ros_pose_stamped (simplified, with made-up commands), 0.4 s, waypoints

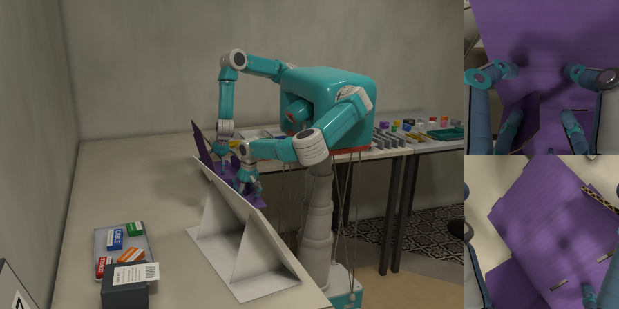R 410 -211 868, 2 -48 -87, 2 87 -48, 126, tips 0 -86 115, 87 0 114, 0 80 118, -95 0 109. L 391 122 850, -2 -26 -96, 71 67 -20, 65, tips 0 39 123, 39 0 123, 0 -39 123, -40 0 123. Base. Camera 887 1508 1538, -28 -90 -34, -95 31 -1
right_pose: {position: {x: 0.4097, y: -0.2114, z: 0.8684}, orientation: {x: 0.006, y: 0.968, z: -0.250, w: 0.010}}
right_gripper: {position: 0.1261}
right_thumb: {thumb_x: 0.0000, thumb_y: -0.0859, thumb_z: 0.1145}
right_index: {index_x: 0.0875, index_y: 0.0000, index_z: 0.1135}
right_middle: {middle_x: 0.0000, middle_y: 0.0799, middle_z: 0.1180}
right_ring: {ring_x: -0.0955, ring_y: 0.0000, ring_z: 0.1091}
left_pose: {position: {x: 0.3914, y: 0.1224, z: 0.8500}, orientation: {x: 0.384, y: 0.913, z: -0.128, w: 0.041}}
left_gripper: {position: 0.0653}
left_thumb: {thumb_x: 0.0000, thumb_y: 0.0395, thumb_z: 0.1232}
left_index: {index_x: 0.0393, index_y: 0.0000, index_z: 0.1233}
left_middle: {middle_x: 0.0000, middle_y: -0.0392, middle_z: 0.1233}
left_ring: {ring_x: -0.0395, ring_y: 0.0000, ring_z: 0.1232}
base: {forward: 0.0000, left: 0.0000, turn_left: 0.000}

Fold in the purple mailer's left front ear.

right_pose: {position: {x: 0.4087, y: -0.2123, z: 0.8602}, orientation: {x: 0.003, y: 0.966, z: -0.259, w: 0.001}}
right_thumb: {thumb_x: 0.0000, thumb_y: -0.0859, thumb_z: 0.1146}
right_index: {index_x: 0.0852, index_y: 0.0000, index_z: 0.1151}
right_middle: {middle_x: 0.0000, middle_y: 0.0868, middle_z: 0.1141}
right_ring: {ring_x: -0.0868, ring_y: 0.0000, ring_z: 0.1160}
left_pose: {position: {x: 0.4058, y: 0.0605, z: 0.8519}, orientation: {x: 0.416, y: 0.898, z: -0.144, w: 0.009}}
left_gripper: {position: 0.0662}
left_thumb: {thumb_x: 0.0000, thumb_y: 0.0390, thumb_z: 0.1230}
left_index: {index_x: 0.0396, index_y: 0.0000, index_z: 0.1233}
left_middle: {middle_x: 0.0000, middle_y: -0.0395, middle_z: 0.1233}
left_ring: {ring_x: -0.0402, ring_y: 0.0000, ring_z: 0.1232}
base: {forward: -0.0001, left: 0.0000, turn_left: 0.000}
